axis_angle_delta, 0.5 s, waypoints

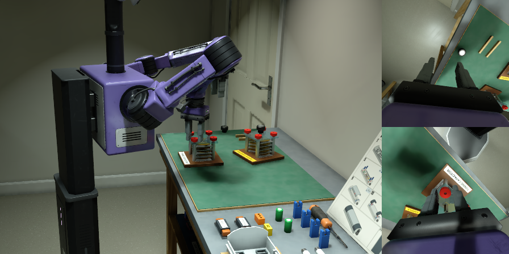R 313 -95 117, 0 0 -100, -63 78 0, 36. L 613 272 177, 0 0 -100, 3 -100 0, 52. Base. Camera -423 -1548 673, 42 85 -30, 90 -44 2

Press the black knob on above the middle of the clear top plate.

right position: 1.0 -5.6 4.8; rotation: 0.01 -0.01 1.00 11.3
left position: 0.0 -4.8 -4.9
base: 0.0 0.0 0.0
